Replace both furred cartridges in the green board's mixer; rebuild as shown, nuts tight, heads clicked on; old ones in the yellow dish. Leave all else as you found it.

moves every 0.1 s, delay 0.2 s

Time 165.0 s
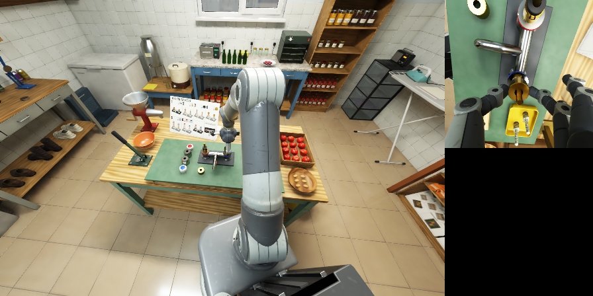C549 R511680410500600504518496598035t500469675i530594676m500528678r470594676e521544335 E481549

R500500501500554500500
R500501501500555500500
R500501501500556499500
R500500501500556499500
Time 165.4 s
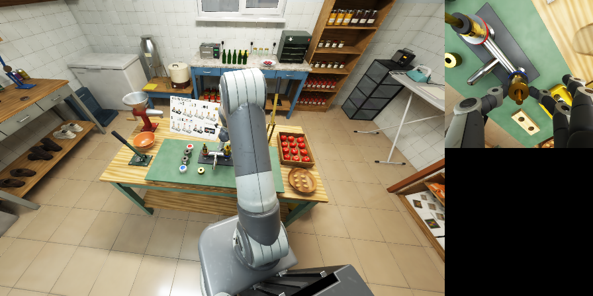C549 R511680410503600502586497552035t500469676i530594676m500528678r470594676e511545335 E481549

R501500501500556500500
R501501501501557500500
R501501500500557499500e482507501
R501500500500557500500
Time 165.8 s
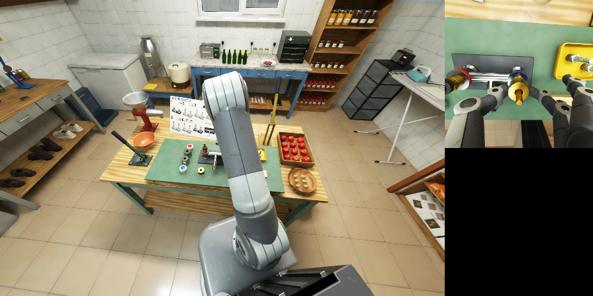C549 R511680410503600499594496467035t500469676i530594676m500528678r470594676e502548335 E481549

R501501501500557500500
R501500500500556500500
R501500500500557500500
R501501500500557500500
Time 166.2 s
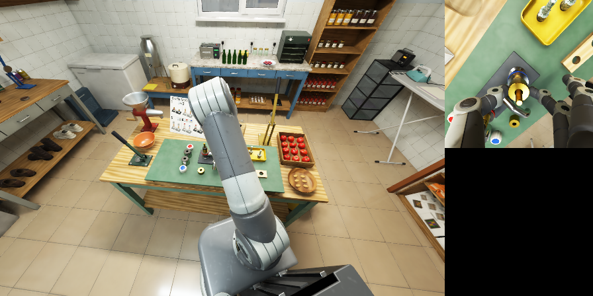C549 R511680410501600497535496406035t500469676i530594676m500528678r470594676e494552335 E481549

R501500500500557500500
R501500500500543500500
R501500500500520500500
hold
